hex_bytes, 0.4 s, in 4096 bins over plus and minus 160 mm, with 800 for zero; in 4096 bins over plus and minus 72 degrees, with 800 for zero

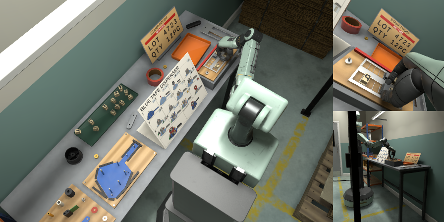R 296 1331 1116, -2 100 1, -77 -2 63, 6, tips 20 39 149, 21 74 150, 9 54 76, -13 52 67. Base. Camera 2296, -2 87 50, 100 2 0

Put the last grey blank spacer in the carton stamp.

7FF81C825800800800FFF800800800800800800800800800800800800800800800
